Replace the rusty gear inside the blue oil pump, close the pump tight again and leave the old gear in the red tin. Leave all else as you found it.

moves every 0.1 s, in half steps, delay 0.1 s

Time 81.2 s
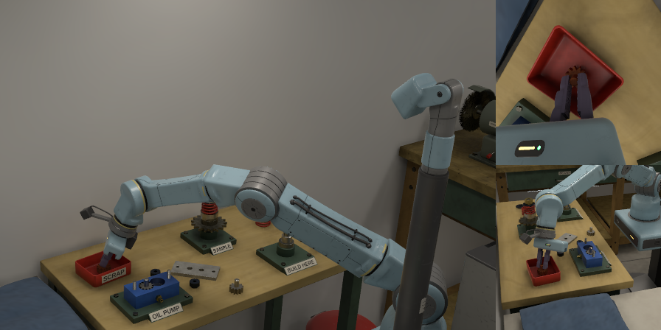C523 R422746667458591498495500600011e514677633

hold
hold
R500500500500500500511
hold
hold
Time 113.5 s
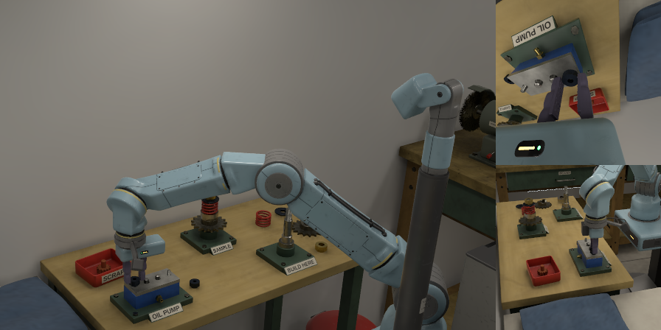C523 R443734629500600500409500459023e522661622

R501500513497612500500
R503500512498612499500
R505500511498612499500
R509500509498612499500
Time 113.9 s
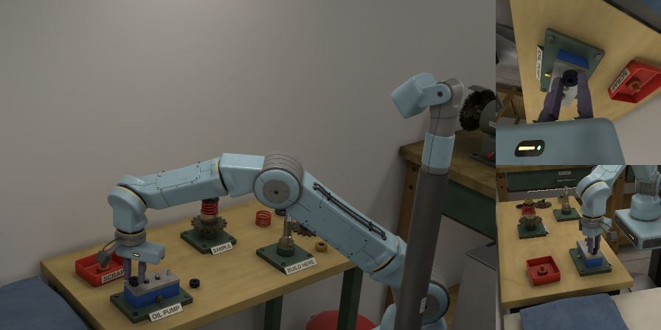C523 R443734631500600500409500542023e521661618

R510500507498614499500
R511500505498612499500
R510500503498612499500
R512500501498616499500
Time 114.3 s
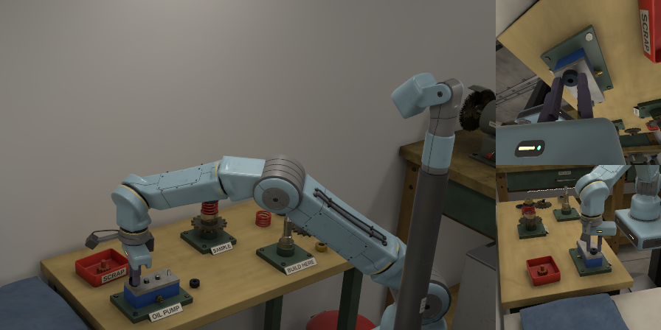C523 R445734632500600500471500596023e522661612

R511500498498616499500
R510500497498594499514
R506500499498546499500
R502500504500496500500e497504493
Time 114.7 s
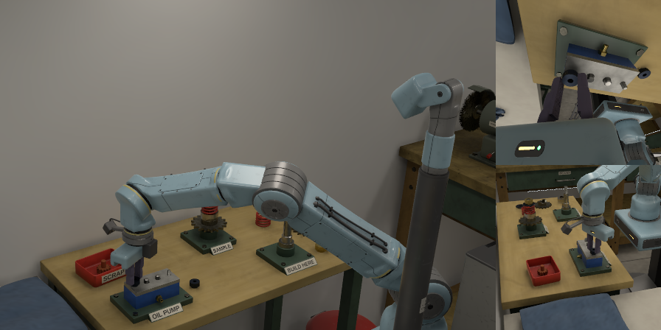C523 R447734632500600500549500587023e522661605

R496502509500452500500e497504508
R493502510500426500500
R490500510500412500500
R486498502502400501500
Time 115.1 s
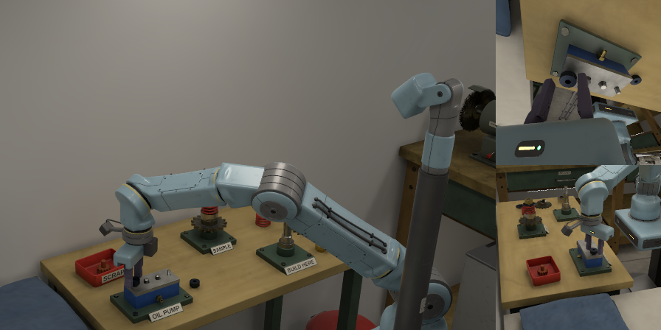C523 R447734634500600500524500597037e521662607

R484500495502390501500
R486500492500388500500
R487500491500386500500
R488500489502384501500
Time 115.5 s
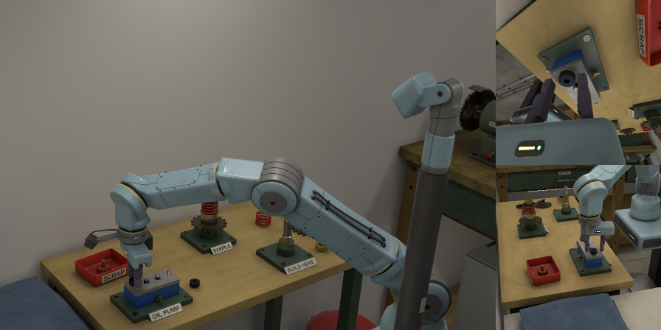C523 R444734633500600500449500586037e521662613

R491500486502386501500
R495500484500388500500
R497500483500386500500
R502500484502386501500
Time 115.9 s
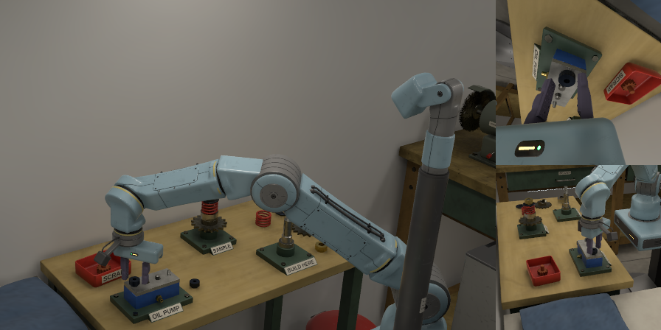C523 R442734630500600500401500517037e520663618

R505500484502386501500
R508500486502388501500
R511500488502388501500
R514500491502384501500
